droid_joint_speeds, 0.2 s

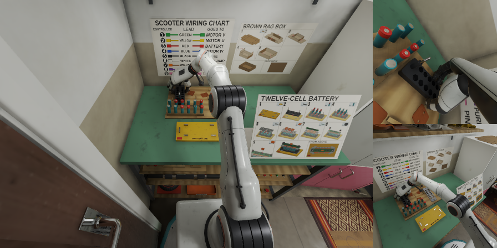R joints -1 53 50 22 73 -129, 851 152 35, 35 0 -94, 4 100 1, 58, tips 22 27 176, 33 107 178, 9 107 177, -14 57 89, -30 57 81. Torso joints 371. Base. Camera 21 153 635, 66 -4 -75, -5 -100 0

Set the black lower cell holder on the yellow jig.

[0.00, -0.01, -0.02, -0.03, 0.04, 0.01, 0.68, 0.000, 0.000, 0.000, 0.000, -0.006, 0.000, -0.002, -0.006, -0.002, 0.000, 0.002, -0.013, 0.001, 0.001, -0.007, 0.000, 0.000, 0.000, 0.00]
